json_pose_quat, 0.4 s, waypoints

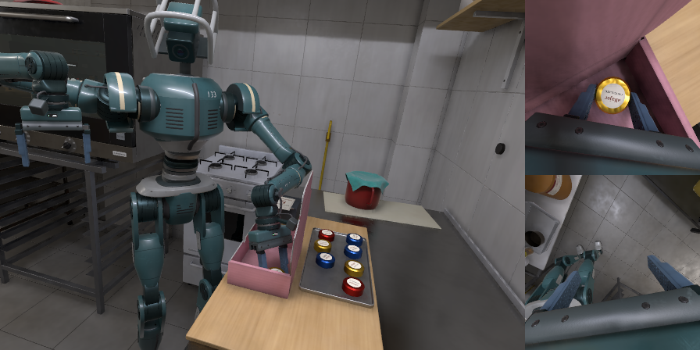R 256 -377 297, 0 0 -100, 0 -100 0, 110. L 547 87 35, 41 1 -91, 3 -100 0, 54. Base. Camera 1094 -344 529, -80 52 -31, 52 85 10
{"right": {"position": [0.256, -0.377, 0.297], "rotation": [0.000, 1.000, 0.000, 0.000], "gripper": 0.110}, "left": {"position": [0.547, 0.087, 0.035], "rotation": [0.001, -0.978, -0.015, -0.208], "gripper": 0.054}, "base": [0.000, 0.000, 0.000]}

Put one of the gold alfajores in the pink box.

{"left": {"position": [0.546, 0.087, 0.035], "rotation": [0.000, -0.978, -0.015, -0.208], "gripper": 0.069}}
